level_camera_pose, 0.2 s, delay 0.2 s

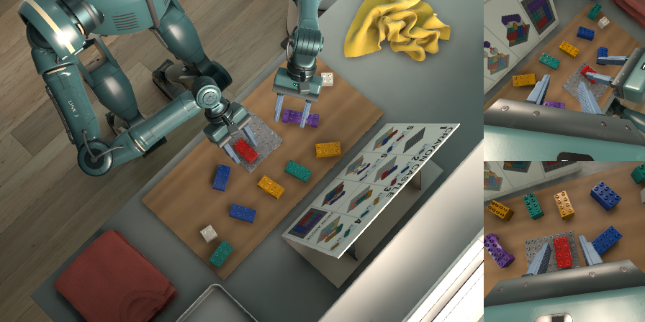R -21 1645 573, 42 80 -42, -71 0 -71, 55. L 94 1568 628, -16 79 -60, -96 0 26, 54. Base. Camera 1711, -2 95 31, 100 2 0
R495911393542580458429500429055 L523892407484579440404500526054 B500500500

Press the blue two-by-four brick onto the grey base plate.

R490910371546580461435500424086 L507899396484579440404500526054
